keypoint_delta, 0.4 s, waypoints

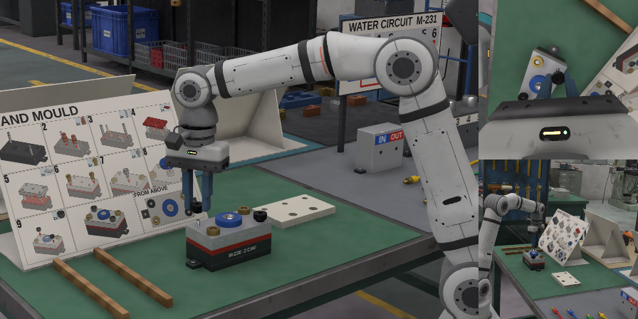R -72 511 1362, 0 100 0, -94 0 34, 24. Base. Camera 624, 0 30 95, 100 -1 0

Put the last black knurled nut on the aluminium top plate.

R500508498477499510523499491 B500500500
